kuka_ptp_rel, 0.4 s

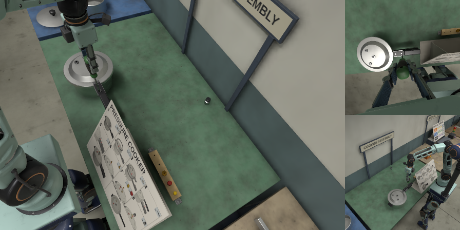R joints -32 9 17 107 -3 65 41, 312 308 1170, -1 0 -100, 15 -99 0, 30. Torso joints 443. Base. Camera 246 -271 1767, 32 39 -86, 86 -49 10

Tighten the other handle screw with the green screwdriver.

PTP_REL {A1 4.18, A2 0.20, A3 4.76, A4 0.10, A5 -0.86, A6 -0.38, A7 -48.51}
GRIP(21.0)
